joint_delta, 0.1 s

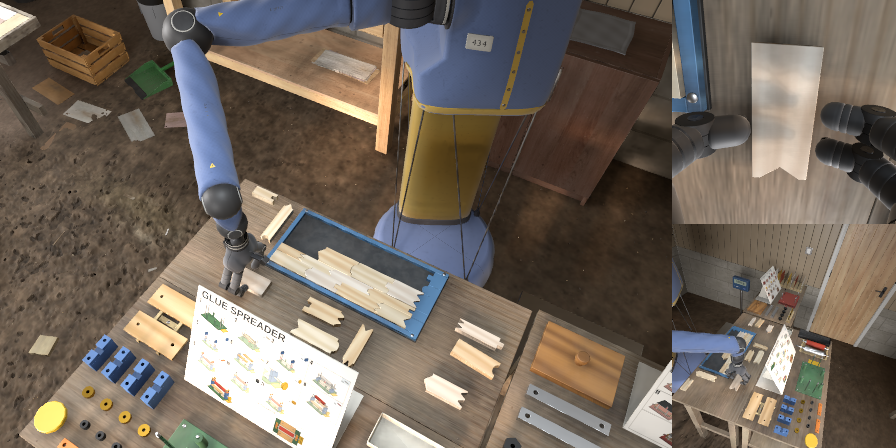R joints 92 77 -116 99 -66 -3 138, 596 -661 33, -1 0 -100, 89 -45 -1, 50, tips 0 -37 161, 15 36 162, -15 36 162. Torso joints 779. Base. Camera 1330 -368 1326, -58 -3 -81, -4 100 -1

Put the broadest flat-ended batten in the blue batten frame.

R489497499496512498498499t500500500i500500500m500500500 B500500500
